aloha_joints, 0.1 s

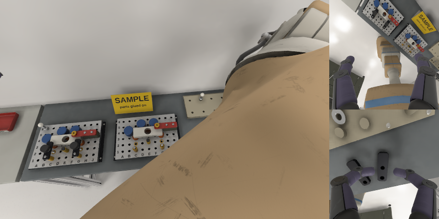R joints 6 78 -123 100 28 -20 -122, -75 -497 24, 0 1 -100, -88 -47 0, 35, tips 0 -26 130, 0 26 131. L joints 147 -9 -136 74 -50 68 -95, 402 77 527, 0 0 -100, 0 -100 0, 126, tips 0 75 146, 0 -74 147. Torso joints 670. Base. Head -49 60. Camera 57 -54 723, 33 -37 -87, -75 -66 0
[2.564, -0.165, -2.370, 1.292, -0.866, 1.191, -1.658, 1.00, 0.000, 0.075, 0.146, 0.000, -0.074, 0.147, 0.110, 1.367, -2.150, 1.745, 0.489, -0.354, -2.125, 0.28, 0.000, -0.026, 0.130, 0.000, 0.026, 0.131, 0.670, 0.000, 0.000, 0.000, -0.852, 1.049]

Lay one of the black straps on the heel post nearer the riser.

[2.565, -0.165, -2.370, 1.291, -0.866, 1.191, -1.658, 1.00, 0.000, 0.075, 0.146, 0.000, -0.074, 0.147, 0.111, 1.363, -2.148, 1.740, 0.485, -0.356, -2.120, 0.28, 0.000, -0.026, 0.130, 0.000, 0.026, 0.131, 0.670, 0.000, 0.000, 0.000, -0.851, 1.048]
